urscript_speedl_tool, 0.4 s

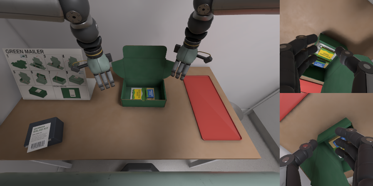R 198 393 431, -2 100 1, -52 0 -85, 34, tips 0 -27 145, 23 25 146, 0 25 147, -23 24 146. L -156 388 367, 3 100 2, -41 -1 91, 34, tips 0 27 145, 23 -25 146, 0 -25 147, -23 -25 147. Base. Head 0 52. Camera 1405, 0 79 61, 100 0 0

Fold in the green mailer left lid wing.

speedl(in_tool([-0.036, -0.018, -0.012, -0.01, -0.03, -0.45]), a=5) # right
rq_move(186) # right
set_thumb([0.000, 0.000, 0.000]) # right
set_index([0.000, 0.000, 0.000]) # right
set_middle([0.000, 0.000, 0.000]) # right
set_ring([0.000, 0.000, 0.000]) # right
speedl(in_tool([-0.101, 0.177, -0.037, 0.01, -0.02, 0.63]), a=5) # left
rq_move(187) # left
set_thumb([0.000, 0.000, 0.000]) # left
set_index([0.000, 0.000, 0.000]) # left
set_middle([0.000, 0.000, 0.000]) # left
set_ring([0.000, 0.000, 0.000]) # left
set_base([0.000, 0.000, 0.000])
set_head([0.00, 0.00])
